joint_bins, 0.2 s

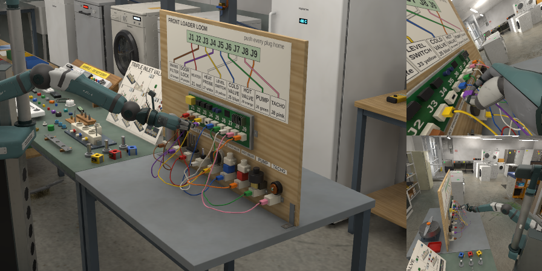R joints -81 60 56 -10 79, 156 869 259, -47 82 -32, 87 49 -2, 5, tips 15 32 124, 16 60 125, 6 45 64. Torso joints 668. Base. Camera 2385 906 995, -94 0 -33, 0 100 -1

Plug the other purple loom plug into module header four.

126 134 117 132 128 0 128 128 128 128 128 128 128 128 128 128 128 128 128
